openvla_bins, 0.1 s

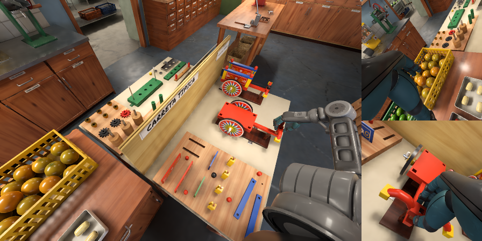R 528 44 712, 0 57 82, -84 -44 31, 18, tips 15 30 124, 23 64 125, 6 63 125, -10 42 56. L -463 309 102, 0 58 82, 33 77 -55, 96, tips 15 12 123, 21 -106 124, 4 -106 125, -13 -107 122. Base. Head -48 55. Camera 1603, 0 -58 -81

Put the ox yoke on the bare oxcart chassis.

128 128 130 128 128 128 9 128 128 128 128 128 128 128 128 128 128 128 128 128 128 128 128 128 128 255 128 128 128 128 128 128 128 128 128 128 128 128 128 128 128 128 128
